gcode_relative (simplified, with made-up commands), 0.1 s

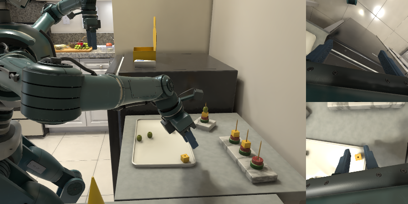R 500 -376 77, 50 -2 -86, -4 -100 0, 32. L 329 229 308, 0 0 -100, 0 100 0, 110. Base. Camera 151 -891 430, 38 86 -35, 92 -40 0

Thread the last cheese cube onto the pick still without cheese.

T1 G91 G1 X-1.2 Y0.3 Z-1.2
